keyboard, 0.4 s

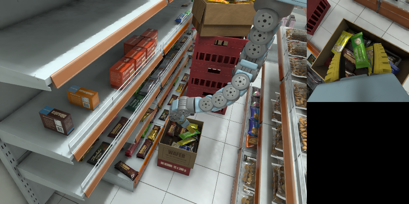R 294 1091 1075, 54 79 27, 46 -1 -89, 77. Base. Camera 1411, 3 63 77, 100 -4 0

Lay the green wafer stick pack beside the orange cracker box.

> d22 f56 w11 e1 x1
